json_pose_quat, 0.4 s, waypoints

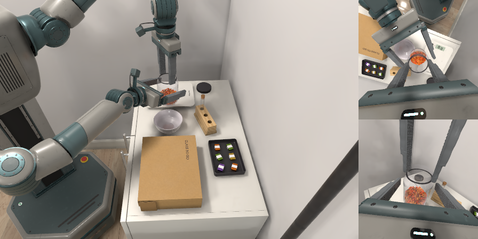R 424 487 143, -5 94 -34, 100 5 0, 118. L 422 474 202, 0 0 -100, -96 29 0, 65. Camera 988 -70 765, -48 51 -71, 74 68 0
{"right": {"position": [0.424, 0.487, 0.143], "rotation": [0.414, -0.565, -0.594, -0.395], "gripper": 0.118}, "left": {"position": [0.422, 0.474, 0.202], "rotation": [0.001, 0.595, -0.804, -0.001], "gripper": 0.065}}

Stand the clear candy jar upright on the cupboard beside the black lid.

{"right": {"position": [0.424, 0.476, 0.143], "rotation": [0.414, -0.566, -0.593, -0.395]}, "left": {"position": [0.423, 0.480, 0.206], "gripper": 0.055}}
